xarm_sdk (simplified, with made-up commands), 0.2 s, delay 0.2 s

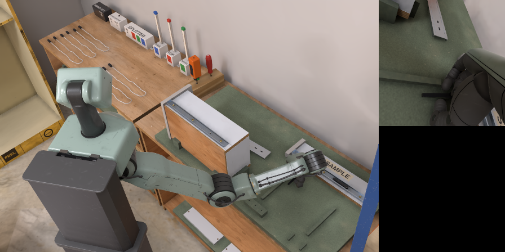R 440 -512 784, -5 -3 -100, 89 46 -5, 9, tips 22 36 129, 24 77 130, 8 52 90, -14 48 79. Base. Camera -665 -580 2252, 64 28 -71, 27 -95 -13
arm.set_servo_cartesian([439.9, -512.1, 783.7, -176.9, 0.2, 117.5])
arm.set_gripper_position(69)
arm.move_thumb(22.3, 36.1, 128.8)
arm.move_index(23.5, 76.9, 130.2)
arm.move_middle(7.7, 52.2, 89.5)
arm.move_ring(-13.5, 48.4, 79.4)
base.move(0.0, 0.0, 0.0)

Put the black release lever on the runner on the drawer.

arm.set_servo_cartesian([439.8, -512.2, 783.2, -176.8, 0.2, 117.5])
arm.set_gripper_position(8)
arm.move_thumb(22.3, 40.7, 128.8)
arm.move_index(24.7, 68.8, 130.8)
arm.move_middle(7.6, 52.6, 89.4)
arm.move_ring(-12.9, 48.0, 80.0)
